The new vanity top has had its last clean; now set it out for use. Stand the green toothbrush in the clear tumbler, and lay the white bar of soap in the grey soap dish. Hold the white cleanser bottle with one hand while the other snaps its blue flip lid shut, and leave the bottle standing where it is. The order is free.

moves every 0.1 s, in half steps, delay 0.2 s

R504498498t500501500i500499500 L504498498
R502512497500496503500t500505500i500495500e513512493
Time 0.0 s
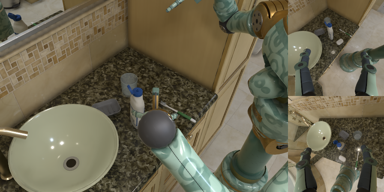C548 R526615449431572498533534588083t500451596i500549597e584637467 L510628352504567574600501494083t500550596i500451597e554630288

R502534494501486506500e536528483
R503558490501478506500t500505500i500496500e564538474
R504576488501472508500t500505501i500493502e575546460
R506584482505468509500t500520502i500469500e569550448
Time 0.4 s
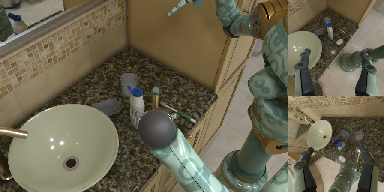C548 R526620449429570493526535590078t500455597i500544597e588640465 L510628352504567574600501494083t500550596i500451597e554630288

R506584477508468509500t500508502i500486502e559542445
R508580471509468507500t500521499i500468494e552530447
R512576466512468504500t500489498i500517498 L501500498
R514570463515468504500
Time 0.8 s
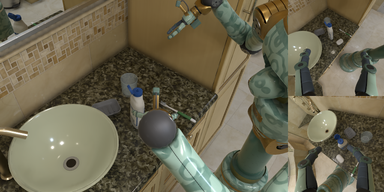C548 R526639444428566479501532595045t500468599i500525599e604650455 L510628351504567574600501494083t500550596i500451597e554630288

R515568461516468505500t500484498
R515566458518468504500
R515564458517470501500
R515564458517470501500
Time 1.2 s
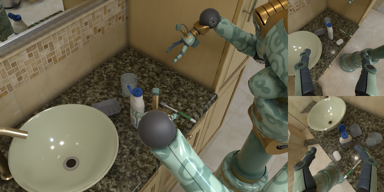C548 R529655436433567469477521595070t500459597i500539598e614654445 L510629351504567574600501494083t500550596i500451597e554630288

R515564458519470502500
R515566458516470502500
R513568462513470503500
R511560470510474503500
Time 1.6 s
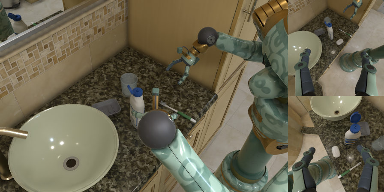C548 R532670426440571464455508589073t500457597i500542597e619653442 L510629351504567574600501494083t500550596i500451597e554630288

R507544478508480503500
R506526487506488502500
R504510495
hold
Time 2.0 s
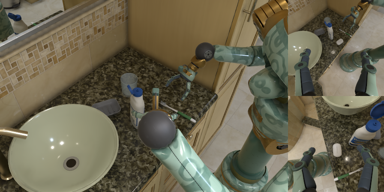C548 R534682420445573459440501580073t500457597i500542597e620653440 L510629351504567574600501494083t500550596i500451597e554630288

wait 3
R503498500
hold
R504496501
hold
R503498500
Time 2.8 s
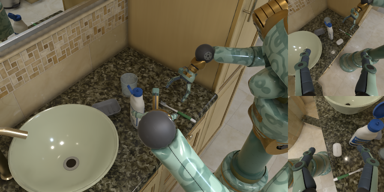C548 R534682420445573459440500580073t500457597i500542597e620653440 L510629351504567574600501494083t500550596i500451597e554630288

hold
R501500498
R503506500e498508503 L503506500e498506499
R503516500e498516506 L503516500e500514497
R503528500e498526506 L503526500e500526497
R503538500e498534506 L503536500e500534497
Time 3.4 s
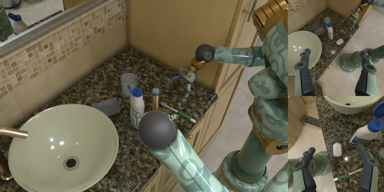C548 R534683420445573459440500580073t500457597i500542597e621654440 L510629351504567574600501494083t500550596i500451597e554630288

R503546500e498540503 L503546500e501542498
R503548500e498540503 L503548500e501542498
R503546500e498540503 L503546500e501540498
R503542500e498540503 L503542500e498540499
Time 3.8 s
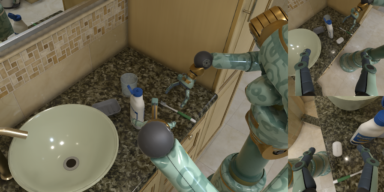C548 R534691420445573459440500580073t500457597i500542597e621661442 L510638351504567574600501494083t500550596i500451597e554638287

R502540501e498540503 L503540500e498540499
R502538501e498540503 L503538500e498540499
R503538500e498540503 L503540500e498540499
R503540500e498540503 L503540500e498540499
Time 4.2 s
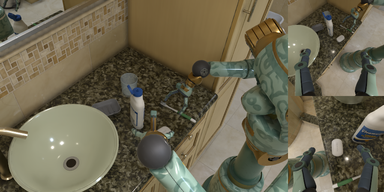C548 R534702420445573459440500580073t500457597i500542597e621670442 L510648351504567574600501494083t500550596i500451597e554647287

R503540500e498540503 L503538500e498540499
R503538500e498540503 L503538500e497540500
R503540500e498540503 L503540500e498542499
R501540498e496542502 L503540500e498540499
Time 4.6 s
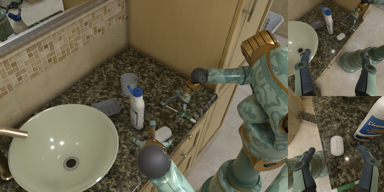C548 R534711420445573459440500580073t500457597i500542597e621678443 L510657351504567574600501494083t500550596i500451597e554656286

R501540498e496540502 L503540500e498540499
R502540501e498538503 L503540500e497540500
R502538501e498538503 L503536500e497540500
R503530500e498536506 L503530500e496536499
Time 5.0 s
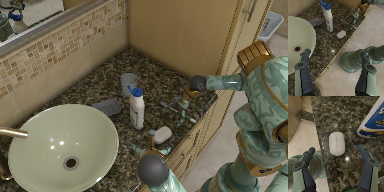C548 R534720419445573459440500580073t500457597i500542597e620687443 L510666351504567574600501494083t500550596i500451597e554665286

R503518500e498528506 L502518501e493526499
Re498514506 L502506501
hold
hold
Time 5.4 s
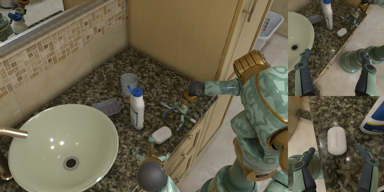C548 R534727420445573459440500580073t500457597i500542597e620695444 L510673351504567574600501494083t500550596i500451597e553673286

hold
hold
R491524493
R481546485t500501500
R476552481t500507501i500491501
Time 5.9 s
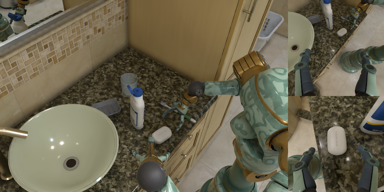C548 R534727420445573459440500580073t500457597i500542597e620695445 L510673351504567574600501494083t500550596i500451597e553673286

R476550481t500502500i500498500
R478542483500502500500t500508501i500489501
R484534485t500498499i500503499
R492518491
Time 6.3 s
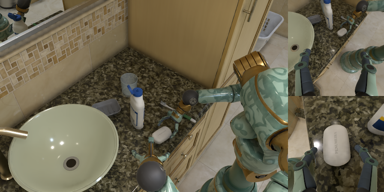C548 R529738416445573459440500580065t500462597i500537598e615700441 L510673351504567574600501494083t500550596i500451597e553673286

hold
R502500501
R502500501t500506500i500496500
hold
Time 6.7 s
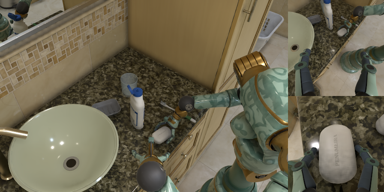C548 R526742414445573459440500580068t500460596i500539597e612703438 L510673351504567574600501494083t500550596i500451597e553673286

Ri500495500
Ri500496500
Ri500496500
Rt500501500i500495500
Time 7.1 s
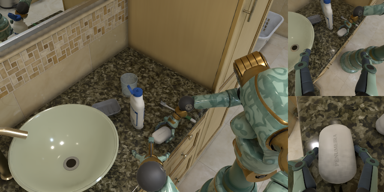C548 R526743414445573459440500580057t500466596i500534597e612703439 L510673351504567574600501494083t500550596i500451597e553673286

Rt500502500i500495500
Rt500503500i500495500
Rt500502500i500501500
Rt500507500i500489499
Rt500515499i500476496
Rt500521497i500467491
Ri500475492
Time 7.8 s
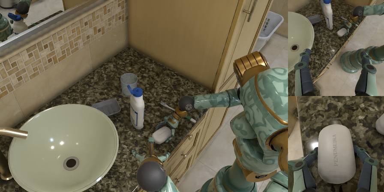C548 R526743414445573459440500580053t500468596i500531597e612703439 L510673351504567574600501494083t500550596i500451597e553673286

Rt500524492i500479492
Rt500524491i500485495
Rt500521493i500485496
hold
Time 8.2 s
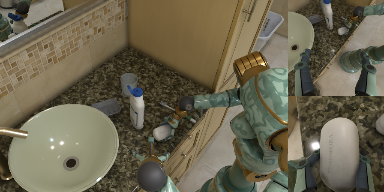C548 R526743414445573459440500580024t500477596i500512593e612703439 L510673351504567574600501494083t500550596i500451597e553673286

Rt500515496i500488497
Rt500505499i500495499
Rt500499500i500501500
Rt500498500i500502500
Rt500497500i500504500
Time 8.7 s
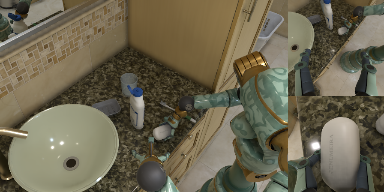C548 R526743414445573459440500580025t500477596i500513593e612703439 L510673351504567574600501494083t500550596i500451597e553673286

Rt500485500i500520502
Rt500478499i500530502
Rt500484499i500527500
Rt500496499i500514499
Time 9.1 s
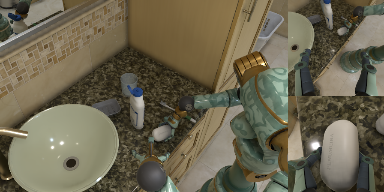C548 R526743414445573459440500580039t500470596i500520595e612703439 L510673351504567574600501494083t500550596i500451597e553673286

Rt500503501i500503500
Rt500503501i500497501
hold
hold
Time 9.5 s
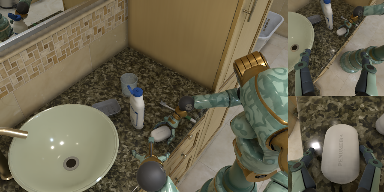C548 R526743414445573459440500580076t500458596i500545596e612703439 L510673351504567574600501494083t500550596i500451597e553673286

hold
R500496503500504500500t500502500i500494501
R498494506500510500500t500508501i500487502
R497496508500512500500t500501501i500496501
R496496505500510500500t500499499i500503499
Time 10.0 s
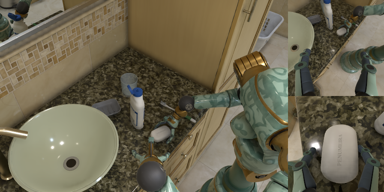C548 R526742414444573460442500582069t500459597i500539597e612703438 L510673351504567574600501494083t500550596i500451597e553673286

R499496502500506500500
R502498501t500498499
Rt500499500
Rt500506500i500495500
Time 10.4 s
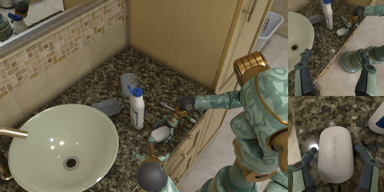C548 R525742415442573464447500585068t500460596i500539597e612704436 L510673351504567574600501494083t500550596i500451597e553673286

hold
Rt500505500i500494500
Ri500495500
Ri500495500
Rt500501500i500495500
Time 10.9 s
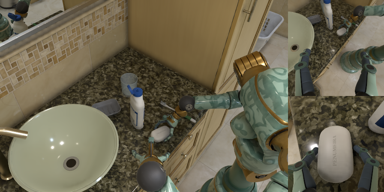C548 R525742415442573464447500585058t500465596i500534597e613704436 L510673351504567574600501494083t500550596i500451597e553673286

Rt500503500i500495500
Rt500504500i500499500
Rt500502500i500495500
Rt500507500i500487499
Rt500512500i500479497
Rt500514499i500479496
Rt500516499i500479496
hold
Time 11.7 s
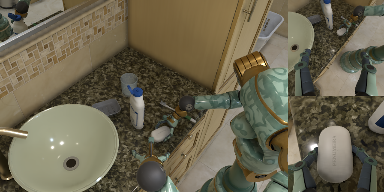C548 R525742415442573464447500585051t500467596i500529597e613704436 L510673351504567574600501494083t500550596i500451597e553673286

Ri500479496
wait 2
R504476501
R508456503
R509452505
R509456505
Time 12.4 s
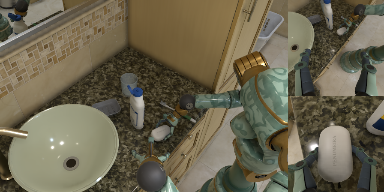C548 R525738416442573464447500585050t500468597i500529597e613703436 L510673351504567574600501494083t500550596i500451597e553673286

R506472502
hold
hold
hold
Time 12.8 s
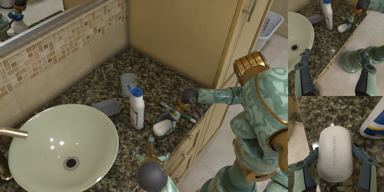C548 R526731416442573464447500585050t500468597i500529597e614702438 L510673351504567574600501494083t500550596i500451597e553673286

R506492525500504503500
R506482553500508503500
R500474574500510503500
R490470587501512506500
R473468586502512507500
